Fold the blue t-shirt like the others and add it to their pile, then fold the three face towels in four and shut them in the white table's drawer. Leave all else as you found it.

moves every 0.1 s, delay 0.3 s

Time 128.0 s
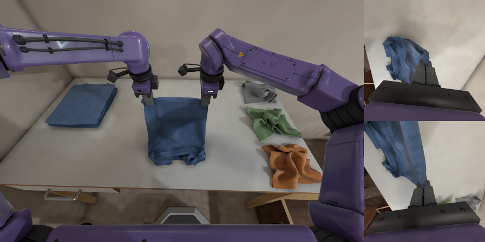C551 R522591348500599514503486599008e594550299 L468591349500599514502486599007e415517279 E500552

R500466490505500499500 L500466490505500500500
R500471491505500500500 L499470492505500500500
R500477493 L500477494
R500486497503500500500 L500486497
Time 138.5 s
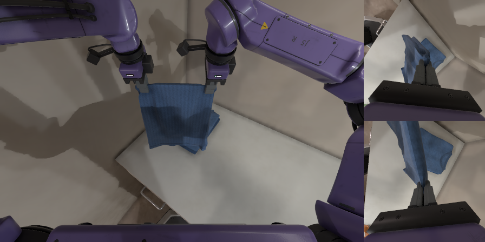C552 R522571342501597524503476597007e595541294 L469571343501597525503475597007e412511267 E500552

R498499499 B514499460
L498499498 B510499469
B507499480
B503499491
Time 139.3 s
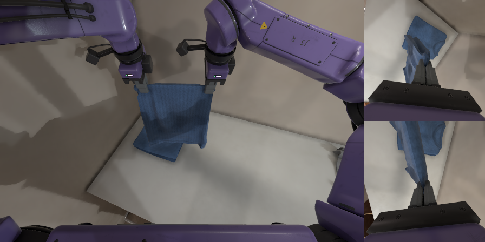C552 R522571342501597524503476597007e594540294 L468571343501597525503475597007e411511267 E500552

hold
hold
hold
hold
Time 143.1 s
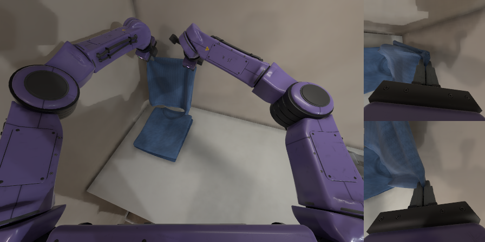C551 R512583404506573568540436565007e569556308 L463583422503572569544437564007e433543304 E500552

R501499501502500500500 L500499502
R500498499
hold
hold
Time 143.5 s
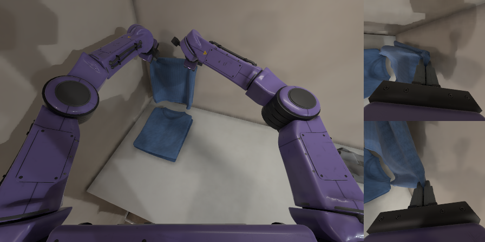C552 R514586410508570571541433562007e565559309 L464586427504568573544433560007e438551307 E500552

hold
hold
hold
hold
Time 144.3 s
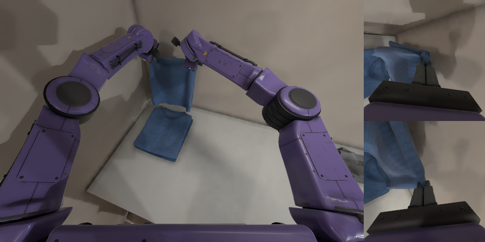C551 R514586410507569572541432561007e566559309 L464586428504568573544433560007e438551307 E500552

hold
hold
hold
hold
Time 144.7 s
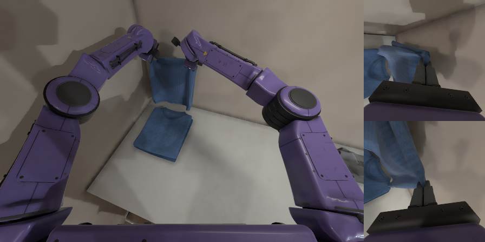C551 R514586410507569572541432561007e566559309 L464586428504568573544433560007e438551307 E500552

hold
hold
hold
hold
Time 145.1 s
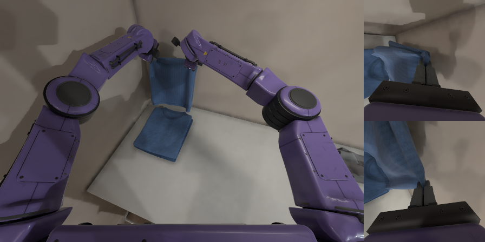C551 R514586410507569572541432561007e566559309 L464586428504568573544433560007e438551307 E500552

hold
hold
hold
hold
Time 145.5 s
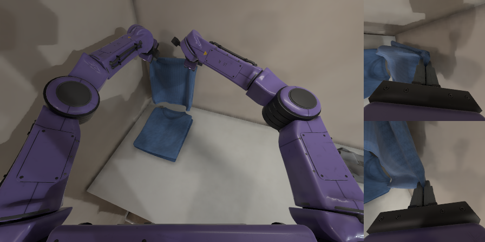C551 R514586410507569572541432561007e566559309 L464586428504568573544433560007e438551307 E500552

hold
hold
hold
hold
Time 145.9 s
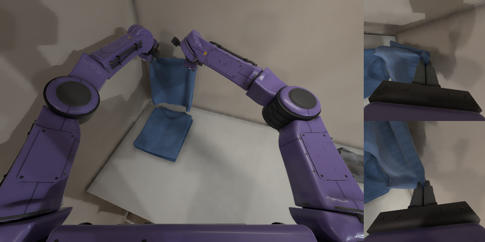C551 R514586410507569572541432561007e566559309 L464586428504568573544433560007e438551307 E500552

hold
hold
hold
hold
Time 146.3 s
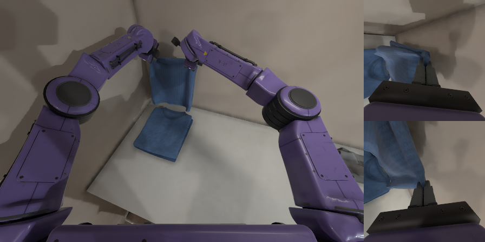C551 R514586410507569572541432561007e566559309 L464586428504568573544433560007e438551307 E500552

R500505499500500499500 L500505499500499500500
R500512498499500499500 L500511499
R499521497497499498500 L499520497499499501500
R498525495496499497500 L498525495497499501500
R496526490495499498500 L496526490496498502500e490501500
R494523484494499500500 L495523485495498502500e488495500
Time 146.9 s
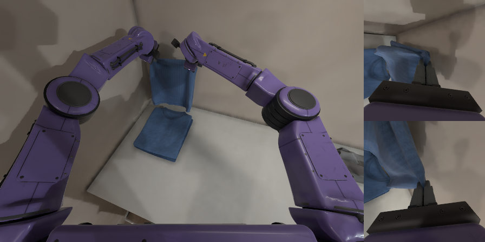C551 R514588410508570571540432562007e566560309 L464588428504568573543433561007e438551307 E500552

R493520477494499502500 L492519479494498502500e482488495
R491518473494498502500 L491516474494498502500e481481493
R491517471494498502500 L490517471494498502500e479481492
R490517472494499502500 L490518471494498503500
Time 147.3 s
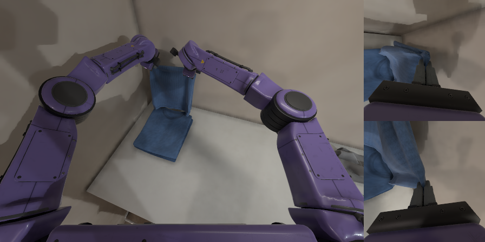C552 R512597406508574567538436567007e566562309 L463597424501572570543437565007e436552307 E500552

R491518473494499503500 L490519472494498502500
R490519474494499502500 L490519473494498502500
R491519474494499502500 L490519474494498502500
R491519474494499502500 L491519474494498502500
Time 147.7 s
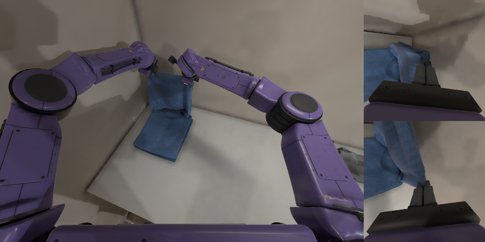C551 R509603397505578562538441571007e570563309 L459602416497576565543443569007e429546304 E500552

R492519474494499502500 L491518474494498502500
R492519475494499502500 L491519474494499502500
R491519475494499502500 L492519475495499502500
R491520475495499502500 L491520475495498502500
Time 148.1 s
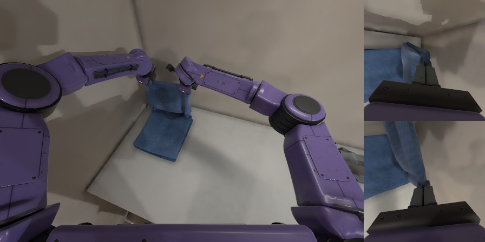C551 R506609389502582557538447576007e573565309 L456609407494580560543448574007e425541302 E500552

R491520475495499502500e504511500 L491520476495498502500
R492521475495499502500e505513499 L491521475495498502500e497497497
R492520476495499502500 L491521476495499502500e492497496
R492521476495499502500 L491521476495499502500e492497497
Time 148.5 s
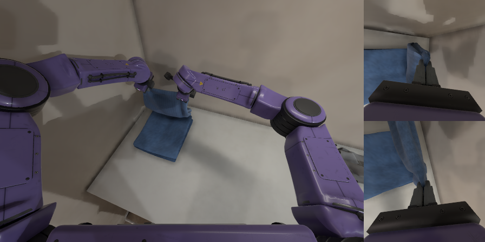C551 R503615381500586552538452579007e575567309 L454615399492583555542453577007e422538300 E500552

R491521476495499502500 L491521476495499502500
R491522475495499502500 L491522475495498502500
R491522476496499502500 L492521476496498502500
R492521476496499502500 L492521476496498502500
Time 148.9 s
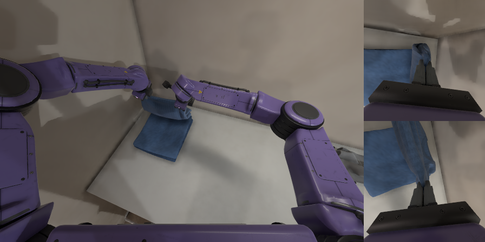C551 R500622373497588547538457582007e576571308 L450622391489586550542458580007e420537298 E500552

R492521476496499501500 L492521477496499501500
R492521477496500501500 L492522476496499501500
R492522477496500501500 L491522476496499501500
R492522477 L491522476e496501499
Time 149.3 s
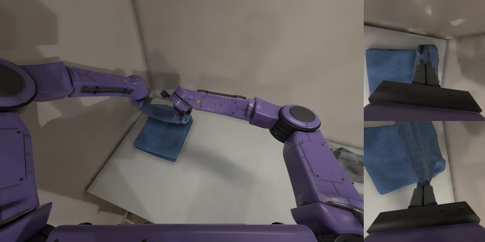C551 R498630365495590543538462584007e577574308 L448629383487588546541462583007e419535297 E500552

R492523476497499501500 L492522477497499501500
R492522477497499501500 L492522477497499501500
R492522477497499501500e499516498 L492522477497499501500
R492522477497499501500 L491523477
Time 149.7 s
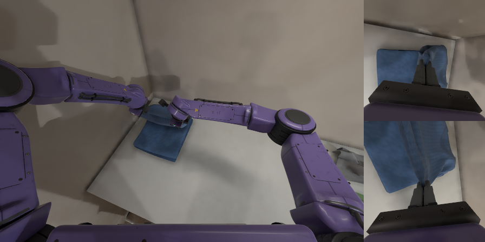C551 R495637357494592540539465585007e577578308 L445637375486589543541466585007e418535296 E500552

R491522477497499501500 L492523477497499501500
R492522477 L492523477497499501500
R492522477498500501500 L492522477497499501500
R492522476498500501500 L492522477e499504502
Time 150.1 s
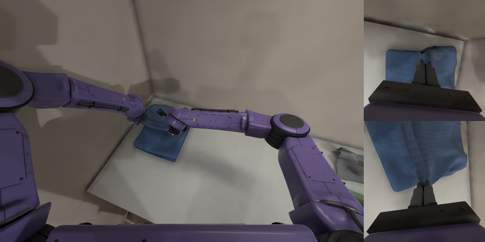C551 R492645350493593537538468587007e577582308 L442645368485590541540468586007e417535296 E500552

R492522476 L492522476498500501500e498505502
R492522476498499501500 L492522476498500501500
R491522476 L491522476
R492522477498499501500 L492521477498499501500
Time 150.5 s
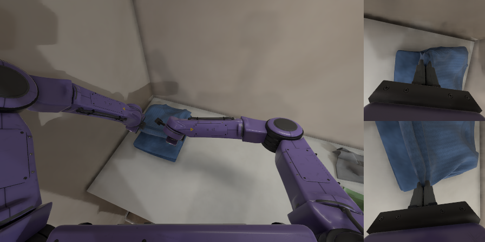C551 R490652342492593535538470588007e575587307 L440652360484591538540471587007e418536297 E500552

R493518480 L493518480
R495514484 L495515484
R497508490 L497509490
hold
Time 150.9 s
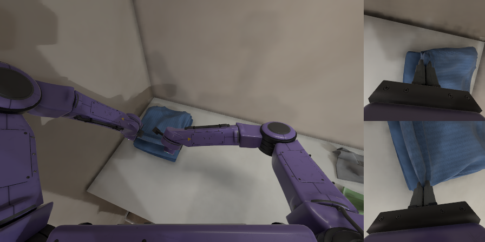C551 R487659335491594533537472588007e573591306 L437659353483592536540473588007e417538298 E500552

hold
hold
hold
hold
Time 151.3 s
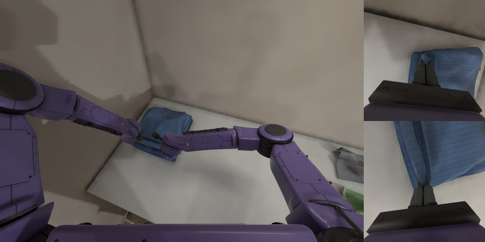C551 R486662331491594533537472589007e572593306 L436662349482592536540473588007e417539299 E500552

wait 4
R500500496 L500500496
R500500493 L500500493
R501500490 L500500490
R501501490500500500511 L500500490500500500511
R501501492 L501501492
hold
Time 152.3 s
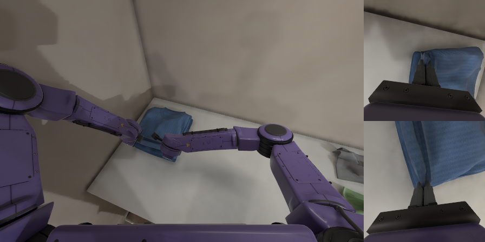C551 R486662330491594533537472589007e572593306 L436662348482592536539473588007e417539298 E500552

hold
hold
hold
hold
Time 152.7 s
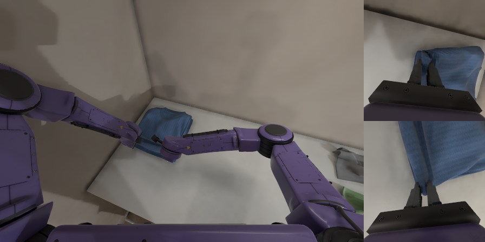C551 R486663328491594533537472589018e573593306 L436662346482592536540473588018e416539298 E500552

hold
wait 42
R500500500500500500509 L499500499500500500509
R500500498 L499500498
R499499496500500500508 L498499496500500500508
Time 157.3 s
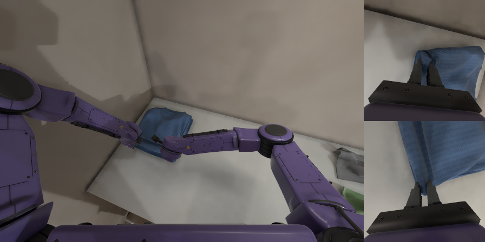C551 R486663328491594533537472589018e573593306 L436662346482592536540473588018e417539298 E500552

R498499493 L498499493
R496497491500500500505 L497498490500500500505
R496496489 L496496489
R496494488 L496494489
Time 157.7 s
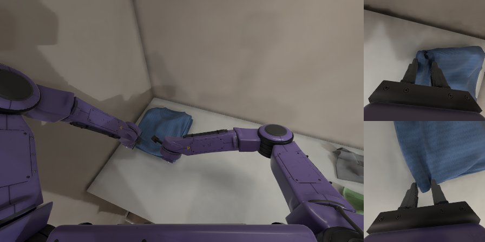C551 R486663327491594533537472589035e573593306 L436662345483592536540473588035e416538298 E500552

R496492488 L496491489
R496488488 L497488488
R498481489 L499481488e493485487
R502474489 L502475489
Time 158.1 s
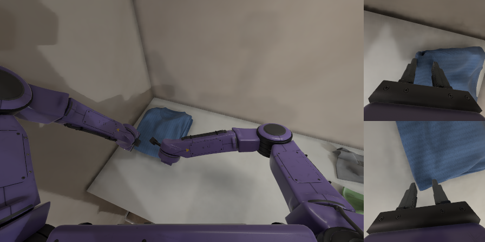C551 R485661324491594533537472589040e572593306 L435661342483592536540473588040e415537296 E500552

R511469489 L511469489
R520466489e522483500 L520466489
R529468489 L528468489
R532473489 L531473489
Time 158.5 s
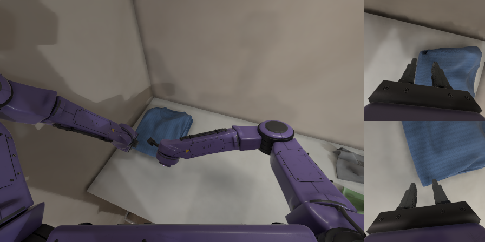C551 R484655320491594533537472589040e572590307 L435655338483592536540473588040e412532292 E500552

R524484492 L524483491
R513492496
R503498499
hold
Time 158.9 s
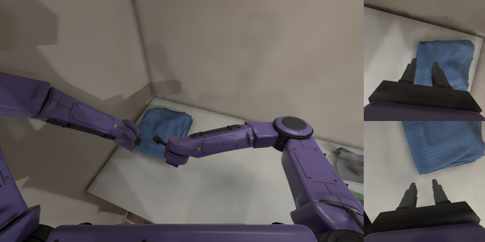C551 R493645316491594533537472589040e580584307 L443645334482592536540473588040e417524288 E500552

R499500500
hold
R503498499499499500500 L502499499499499500500
R507496497498496499500 L505496498498496498500
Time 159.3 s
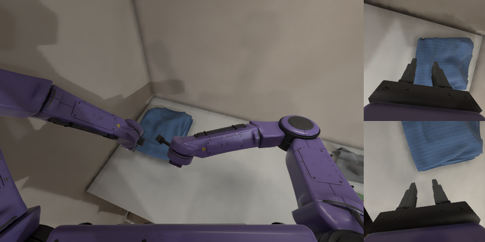C551 R495644316491594533537472589040e583583306 L445643333483592536540473588040e419522287 E500552

R512493496496493498503 L509493495496492496503
R518489494494489496500 L513489493495489494500
R523487494493486496500 L516487490493486493500
R526485493492484495500 L518485489492485493500
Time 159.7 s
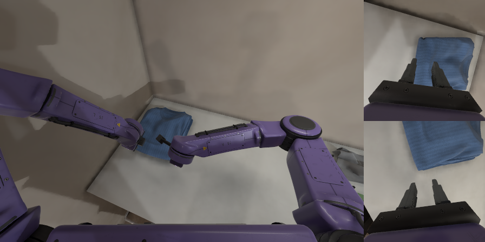C551 R496643315491594532535473590043e584582306 L446643333483592534537474589041e419522287 E500552

R527486494492484495500 L518486488491484493503
R526486494492484495500 L517487488492484492500e490501496
R526488495492485495504 L515488489492484492500
R525489495491485495500 L514489489492484492500
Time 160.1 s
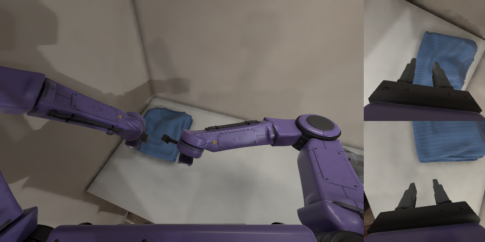C551 R503639313491597523519479596043e591579304 L451639330485596525521479595046e419520285 E500552

R526490495491485494503 L513490489491484492503
R526492496491484494500 L513492489491484492500
R526494497492484494500 L511494490491484493500
R526496497492484495500 L510496490492484493500
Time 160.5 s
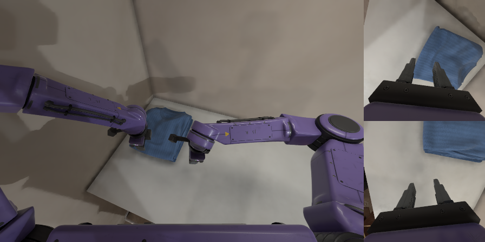C551 R512635311494599512501488599049e599574300 L456635326490599513501487599049e416520283 E500552

R525497497494484496503e515494489 L509497490494484494503
R525498497496483497500e517497487 L508499490497485495500
R525499497498482498500 L508499489499485496500
R526500498499481499500 L507500489500485497500
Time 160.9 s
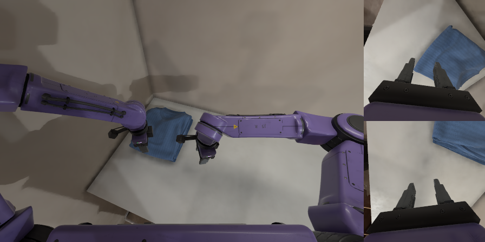C551 R521633310498600503482497598052e603570297 L460633323497600503482497598052e413521283 E500552

R526500500500481500503 L507500489501485498500
R526500500500480500500 L506500489501486498500
R526500502500480500500 L505500490501486498504
R526500502500480499500 L505500489501485498500
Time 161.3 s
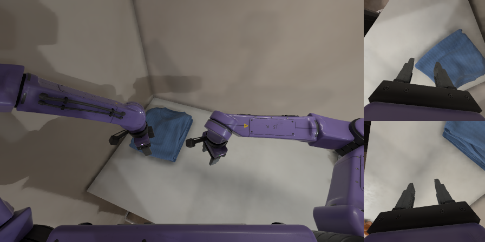C551 R529632310500600500462500592055e610569292 L462632319502600501465500594052e414519282 E500552

R526500503500481499500 L504500489501485498503e507492492
R526500503500481500500 L504500488501485498500e508492492
R526500504500481500504 L503500489501485498500e507492491
R526500504500481500500 L503500489501485498500e509491491
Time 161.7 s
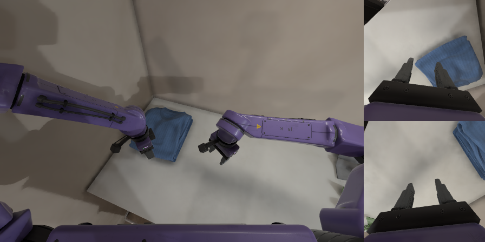C551 R538632310500600500442500581055e616567285 L464632316503600503450499586057e417516279 E500552

R526500505500481499500 L502500489501485498500
R526500506500481499500 L501499489501485498500
R524500506500482499500 L500500490501487498503
R520500505500485500500 L499500492501489498500
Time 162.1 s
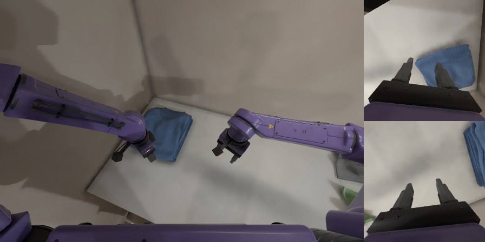C551 R546632312500600500425500567059e622567278 L465632312505600505435499576057e420513277 E500552

R514500503500490500500 L499500494501493499500
hold
hold
L500500500500499500500
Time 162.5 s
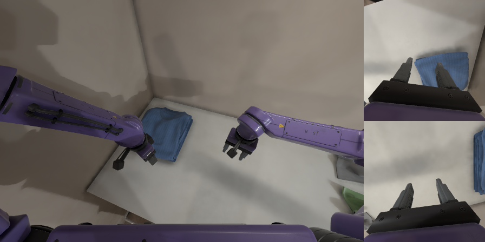C551 R554632313500600500414500550059e625566272 L465632309506600507425500566060e423510273 E500552

hold
hold
hold
hold
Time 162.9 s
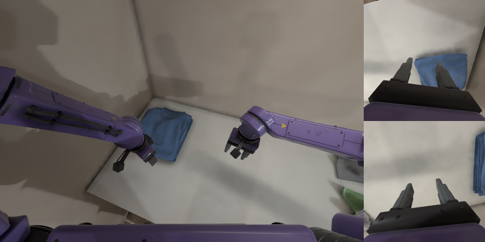C551 R555632314500600500412500548059e626566270 L465632309506600508423500564060e424509272 E500552

B499500502
B497500509
B494500520
R499499500500499500500 L499500499 B491500531
B487500541
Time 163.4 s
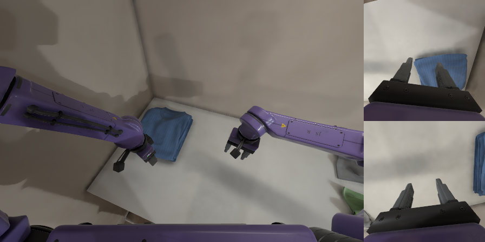C551 R555632314500600500412500548059e626566270 L465632309506600508423500564060e424509272 E500552

B484499551
B482499560
L499499499 B480499567
R499500500 B477498572
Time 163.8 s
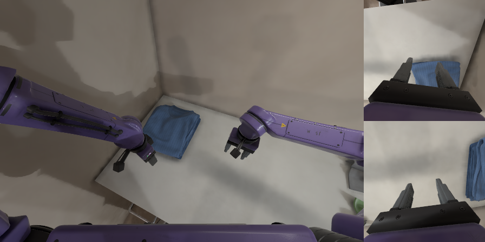C552 R555632314500600500412500548059e627566268 L465632308506600507423500564060e425509274 E500552

L499500499 B475498578
B474498582
B473498584
B473498587
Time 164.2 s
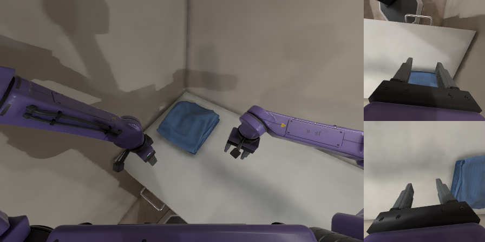C552 R555632314500600500412500548059e627566267 L465632308506600507423500564060e425509275 E500552

B473498586
B474498585
B474498582
B476498578
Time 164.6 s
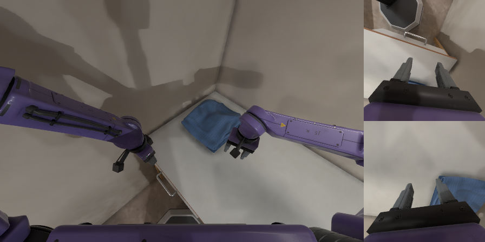C551 R555632314500600500412500548059e628566268 L465632308506600508423500564060e426509276 E500552

B477498572
B479498565
R501500500 B482499557
B485499548
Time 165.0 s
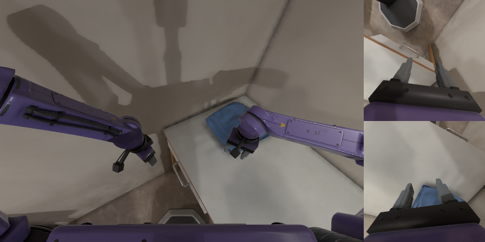C551 R555632314500600500412500548059e627566269 L465632309506600508423500564060e426509275 E500552

L501500501 B488499539
B491499529
R501500500 L501500501 B494499518
B496500507
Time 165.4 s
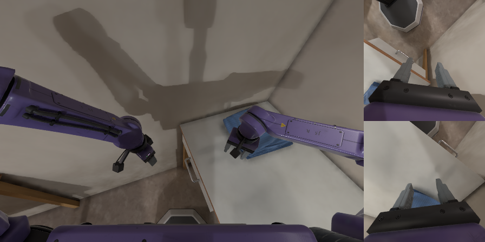C551 R555632314500600500412500548059e627566270 L465632309506600508423500564060e425509274 E500552

B491500495
B478500481
L501499498 B461501466
R502498494 L502497494 B448502453
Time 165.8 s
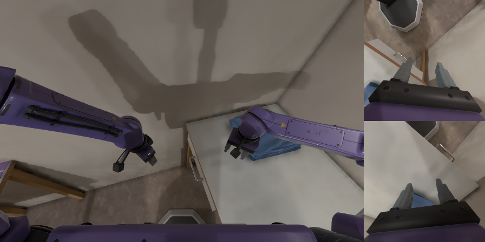C551 R555632314500600500412500548059e626566271 L465632309506600508423500564060e424509272 E500552

R502497492501501500500 L502496493501501500500 B441503448
B441502450
B448502455
L498502504 B460501465
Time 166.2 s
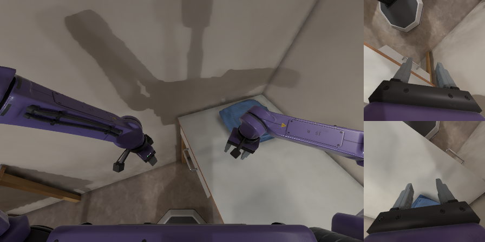C552 R555632313500600500412500548059e625566275 L465632308506600507423500564060e423509273 E500552

B476501477
L499502504
L499502503
hold
